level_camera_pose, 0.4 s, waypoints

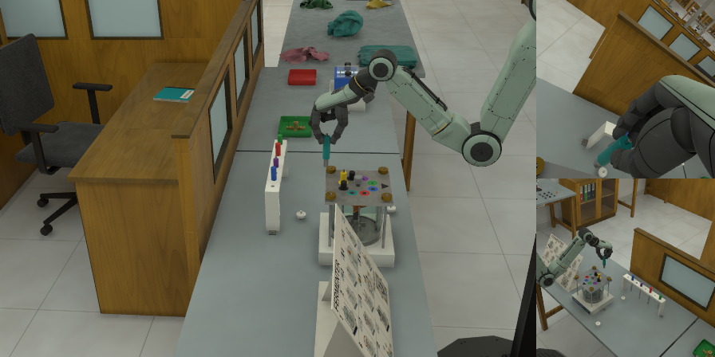R 145 785 1635, -8 100 3, -95 -8 31, 12, tips 20 39 148, 31 70 150, 8 71 149, -13 52 67. Base. Camera 1151, -1 49 87, 100 3 0
R536696659492600503405492531012t500500500i500500500m500500500r500500500 B500500500

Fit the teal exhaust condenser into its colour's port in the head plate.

R552701646493600502404493527000t502511497i499493498m499495498 B500500499
